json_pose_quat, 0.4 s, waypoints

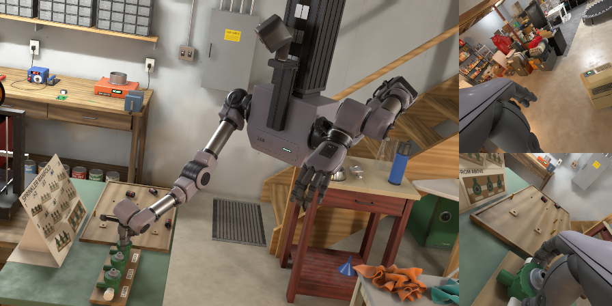R 507 -315 79, 1 -1 -100, -79 -61 0, 50, tips 11 15 124, 23 79 125, 5 80 125, -12 43 56, -28 40 51. L 593 425 634, 0 0 -100, -100 0 0, 96, tips 15 12 123, 26 -105 124, 5 -106 125, -16 -106 122, -40 -102 103. Base. Camera 1662 929 1148, -76 -54 -36, -62 77 16
{"right": {"position": [0.507, -0.315, 0.079], "rotation": [0.001, 0.896, -0.443, 0.004], "gripper": 0.050, "thumb": [0.011, 0.015, 0.124], "index": [0.023, 0.079, 0.125], "middle": [0.005, 0.080, 0.125], "ring": [-0.012, 0.043, 0.056], "little": [-0.028, 0.040, 0.051]}, "left": {"position": [0.593, 0.425, 0.634], "rotation": [0.000, -0.707, 0.707, -0.001], "gripper": 0.096, "thumb": [0.015, 0.012, 0.123], "index": [0.026, -0.105, 0.124], "middle": [0.005, -0.106, 0.125], "ring": [-0.016, -0.106, 0.122], "little": [-0.040, -0.102, 0.103]}, "base": [0.000, 0.000, 0.000]}

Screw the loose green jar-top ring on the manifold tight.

{"right": {"position": [0.506, -0.314, 0.080], "rotation": [0.001, 0.906, -0.423, 0.004], "gripper": 0.037, "thumb": [0.012, 0.016, 0.124], "index": [0.023, 0.078, 0.125], "little": [-0.027, 0.040, 0.051]}, "left": {"position": [0.592, 0.425, 0.634]}}
